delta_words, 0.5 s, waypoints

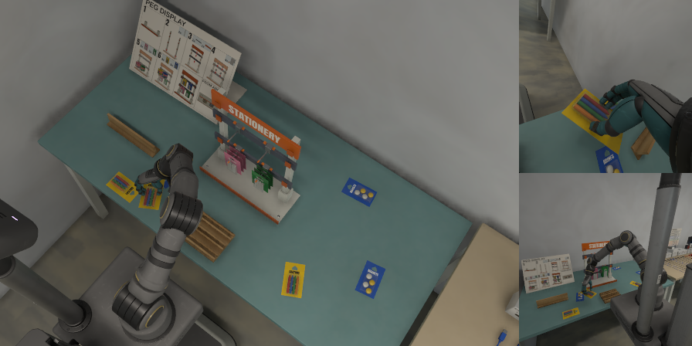R -285 1560 673, 0 99 -17, -99 2 11, 35, tips 13 16 104, 20 63 105, 5 63 105. Base. Camera 2453, 3 90 43, 100 -4 0

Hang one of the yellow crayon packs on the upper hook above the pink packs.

R right 90 up 7 away 28 tipaway 25 cw 14 tipright 27 close 15t500512498i500494499m500494498 B500500500
